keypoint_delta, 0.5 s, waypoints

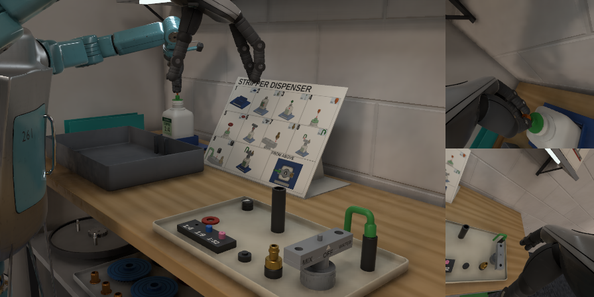R -13 47 664, 0 100 0, 100 0 9, 96, tips 15 -12 123, 21 106 124, 4 106 125. L -159 168 1593, 0 100 1, 17 1 -99, 3, tips 16 -36 124, 24 -55 126, 7 -53 126. Base. Camera 381, 0 23 97, 100 -1 0

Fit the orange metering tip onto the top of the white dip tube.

R500500500 L500514501499499502500500493t501485495i498508497m499508496 B500500500
